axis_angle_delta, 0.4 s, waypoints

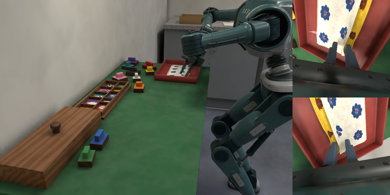R 383 -139 35, 43 0 -90, 90 -1 43, 21. L 385 43 35, 43 -1 -90, -90 2 -43, 20. Base. Camera 263 1433 490, 21 -89 -40, -97 -23 0

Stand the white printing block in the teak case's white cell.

right position: -0.2 -0.1 4.8; rotation: 0.00 1.00 -0.03 12.9; gripper: 2.4
left position: -0.1 0.0 4.9; rotation: 0.00 1.00 0.04 13.0; gripper: 2.3
base: 0.0 0.0 0.0
